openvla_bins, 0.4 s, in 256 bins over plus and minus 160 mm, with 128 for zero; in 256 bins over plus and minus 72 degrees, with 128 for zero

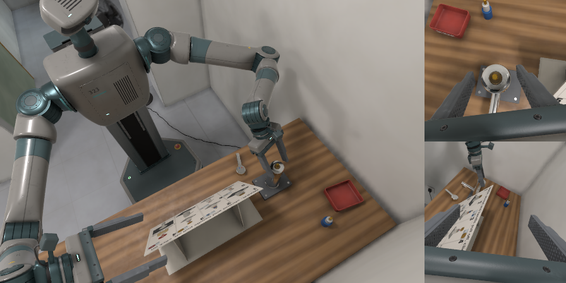R -151 231 615, 81 -15 57, 56 49 -67, 128. L 247 94 971, 43 73 54, -69 65 -32, 78. Base. Camera 1078, -8 -51 -86

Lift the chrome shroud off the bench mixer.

128 128 128 128 128 128 255 129 133 136 128 128 128 154 128 128 128
